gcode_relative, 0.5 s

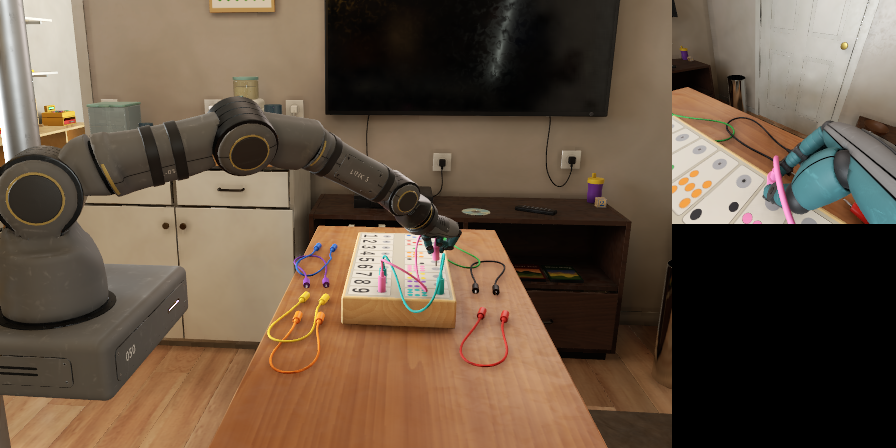R 588 447 98, -12 60 -79, 98 18 -1, 2, tips 12 29 105, 13 49 105, 6 38 53. Base. Camera 511 -736 465, -10 96 -26, 99 10 0

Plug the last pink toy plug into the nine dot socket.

G91 G1 X-0.2 Y0.1 Z-10.0 A0.0 B0.0 C0.0 S0.0
